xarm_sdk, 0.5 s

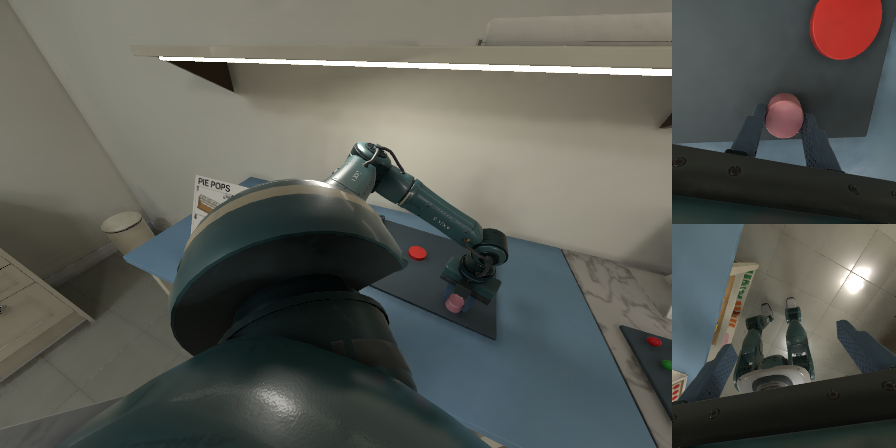R 327 -131 403, 0 0 -100, 0 -100 0, 110. L 446 330 39, 4 3 -100, 52 -85 -1, 39. Base. Head 75 39. Camera 51 83 571, 20 76 -62, 97 -25 0
right.set_servo_cartesian([327.1, -130.6, 403.4, -179.9, 0.0, 0.0])
right.set_gripper_position(850)
left.set_servo_cartesian([445.6, 329.7, 39.3, -179.5, -3.0, 31.2])
left.set_gripper_position(302)
base.move(0.0, 0.0, 0.0)
head.move(75.4, 38.6)

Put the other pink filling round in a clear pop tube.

left.set_servo_cartesian([441.4, 337.4, 63.6, -179.5, -3.0, 31.3])
left.set_gripper_position(275)
base.move(0.1, 0.1, 0.0)
head.move(75.3, 38.6)
